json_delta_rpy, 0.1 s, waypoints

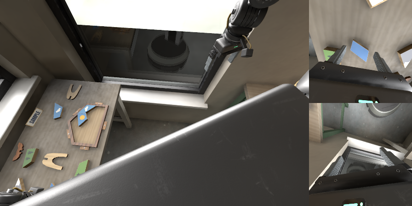R 390 -450 327, 0 0 -100, 0 100 0, 110. L 225 423 46, 0 0 -100, 56 83 0, 82. Base. Camera 109 -26 778, 43 -19 -88, -40 -92 0

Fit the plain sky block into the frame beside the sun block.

{"right": {"position": {"x": 0.0, "y": -0.3, "z": -0.1}}, "left": {"position": {"x": -1.6, "y": -0.7, "z": -14.8}, "rotation": {"roll": 0.0, "pitch": -0.2, "yaw": -0.2}}}
